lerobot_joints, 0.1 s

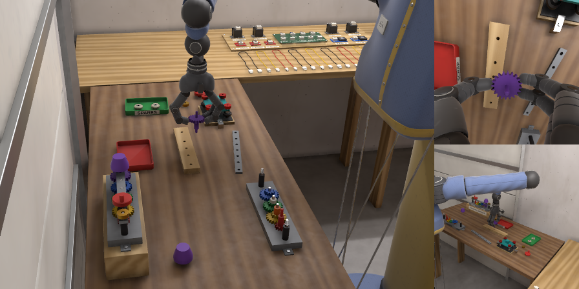R joints 103 43 -118 118 -69 -2 -23, 653 -231 101, 1 0 -100, -99 -11 -1, 46, tips 0 -36 161, 15 31 160, -15 32 160. Torso joints 795. Base. Camera 884 1309 915, -17 -85 -50, -98 18 2
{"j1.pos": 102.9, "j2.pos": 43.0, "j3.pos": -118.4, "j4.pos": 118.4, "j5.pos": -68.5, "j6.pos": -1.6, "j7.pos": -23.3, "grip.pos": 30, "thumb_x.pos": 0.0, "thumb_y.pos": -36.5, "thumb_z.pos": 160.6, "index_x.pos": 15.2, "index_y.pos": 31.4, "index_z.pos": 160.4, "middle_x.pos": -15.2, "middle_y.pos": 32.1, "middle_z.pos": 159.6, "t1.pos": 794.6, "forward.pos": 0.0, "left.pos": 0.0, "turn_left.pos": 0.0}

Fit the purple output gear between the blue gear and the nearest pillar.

{"j1.pos": 102.5, "j2.pos": 39.3, "j3.pos": -116.8, "j4.pos": 121.3, "j5.pos": -68.7, "j6.pos": -1.7, "j7.pos": -14.7, "grip.pos": 20, "thumb_x.pos": 0.0, "thumb_y.pos": -29.7, "thumb_z.pos": 158.4, "index_x.pos": 15.2, "index_y.pos": 25.2, "index_z.pos": 158.7, "middle_x.pos": -15.2, "middle_y.pos": 27.9, "middle_z.pos": 158.2, "t1.pos": 794.8, "forward.pos": 0.0, "left.pos": 0.0, "turn_left.pos": 0.0}
